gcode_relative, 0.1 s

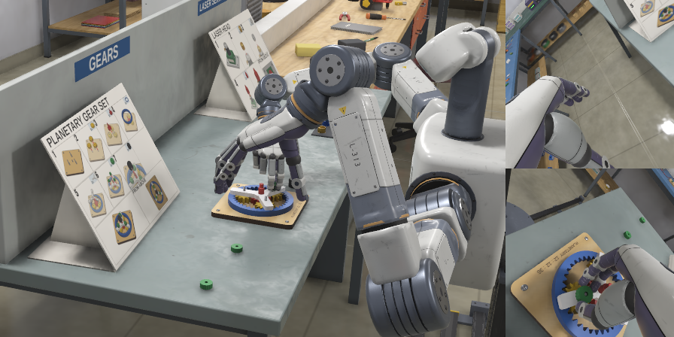R 469 -239 55, 0 0 -100, -30 95 0, 19, tips 15 29 125, 25 63 126, 5 63 126, -10 43 56, -22 42 51. L 321 457 339, 0 0 -100, -100 0 0, 96, tips 15 12 123, 21 -106 124, 4 -106 125, -13 -107 122, -28 -104 102. Camera 42 1581 828, 24 -90 -37, -96 -27 5

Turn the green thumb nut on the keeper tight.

T1 G91 G1 X0.1 Y0.1 Z1.3 A-0.3 B0.1 C12.4 S25.4
T2 G91 G1 X-0.1 Y0.0 Z0.0
